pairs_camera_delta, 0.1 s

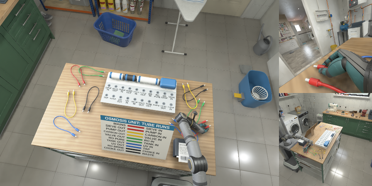R 472 242 1214, 80 -5 60, 36 84 -42, 1, tips 14 30 105, 14 50 106, 5 37 55. Base. Camera 1191, 2 -45 -89

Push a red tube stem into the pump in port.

position x=-1 y=+1 z=+3 rotation rx=-0.1 ry=-0.3 rz=+0.0 grip=-1 thumb thumb_x=+1 thumb_y=+24 thumb_z=-11 index index_x=+4 index_y=-25 index_z=-12 middle middle_x=+0 middle_y=+0 middle_z=-1 | base forward=+0 left=+0 turn_left=+0.0
